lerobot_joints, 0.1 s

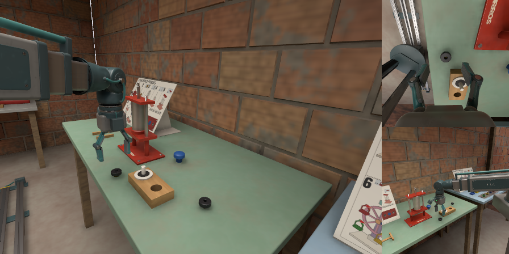R joints 17 83 32 32 0 -83 -60, 548 -156 79, 0 0 -100, 67 -74 0, 72. Torso joints 639. Base. Camera 1 -374 353, 95 -3 -30, -2 -100 5
{"j1.pos": 17.5, "j2.pos": 83.2, "j3.pos": 32.4, "j4.pos": 32.4, "j5.pos": 0.2, "j6.pos": -82.9, "j7.pos": -59.9, "grip.pos": 75, "t1.pos": 638.7, "forward.pos": 0.0, "left.pos": 0.0, "turn_left.pos": 0.0}

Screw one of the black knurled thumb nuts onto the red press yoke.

{"j1.pos": 17.5, "j2.pos": 82.8, "j3.pos": 32.4, "j4.pos": 32.4, "j5.pos": 0.2, "j6.pos": -82.5, "j7.pos": -59.9, "grip.pos": 75, "t1.pos": 638.7, "forward.pos": 0.2, "left.pos": 0.2, "turn_left.pos": 0.0}
